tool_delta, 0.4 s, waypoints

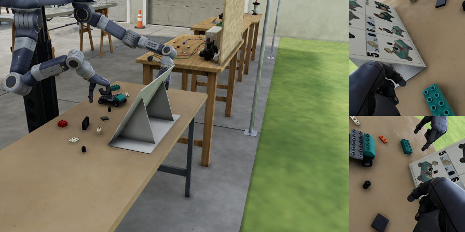R -330 572 1481, 0 100 0, 83 0 55, 55, tips 15 -1 124, 15 94 125, 6 43 74, -10 40 66, -22 39 59. L -58 617 1693, 0 100 0, 27 0 96, 53, tips 14 -1 124, 14 -93 125, 6 -44 74, -10 -40 66, -22 -39 59. Base. Camera 684, 1 40 92, 100 -4 0

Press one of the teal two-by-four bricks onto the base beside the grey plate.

R500500501500500500501t500500500i500500500m500500500l500501500 L509500500500500500501t500501500i500500500m500500500r500500500l501500499 B500500500
